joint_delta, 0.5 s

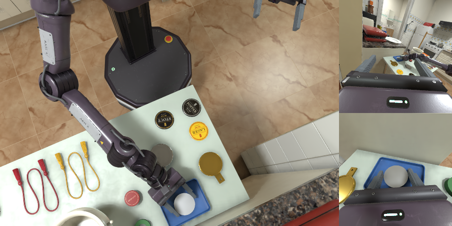R joints 29 31 -30 74 -21 -25 -136, 720 -226 779, 81 21 -55, 25 -97 0, 69. L joints -19 24 49 138 -69 16 -112, 418 244 1058, 72 -69 -7, -67 -71 20, 110. Torso joints 659. Camera 640 -230 1713, -22 13 -97, 51 86 0

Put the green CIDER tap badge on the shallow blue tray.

R476429651529421417732497
